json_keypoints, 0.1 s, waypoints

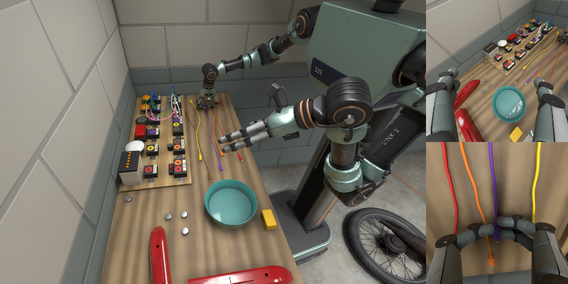R 387 -541 2, 4 -11 -99, 98 -18 6, 4, tips 0 -12 128, 12 8 130, -12 10 130. L 498 115 365, 56 -56 -61, -79 -57 -22, 126, tips 0 75 145, 12 -74 147, -12 -74 147. Base. Camera 705 480 710, -25 -69 -67, -95 32 2
{"right": {"points": [382.2, -527.9, 121.5, 375.6, -538.8, 1.6, 398.9, -543.1, 3.0], "thumb": [0.0, -12.0, 128.3], "index": [11.5, 7.9, 129.6], "middle": [-11.5, 9.9, 130.1]}, "left": {"points": [430.6, 181.7, 438.1, 440.3, 73.5, 348.9, 556.3, 156.4, 380.7], "thumb": [0.0, 75.1, 145.4], "index": [11.5, -74.1, 146.5], "middle": [-11.5, -74.1, 146.5]}, "base": [0.0, 0.0, 0.000]}

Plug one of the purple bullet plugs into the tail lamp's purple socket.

{"right": {"points": [375.8, -485.8, 148.9, 371.4, -496.3, 29.1, 391.0, -500.2, 30.4], "thumb": [0.0, 0.4, 120.9], "index": [11.5, -1.5, 124.1], "middle": [-11.5, -0.8, 124.2]}, "left": {"points": [431.1, 182.0, 438.0, 440.7, 73.8, 348.9, 556.8, 156.7, 380.6]}, "base": [0.3, 0.3, 0.000]}
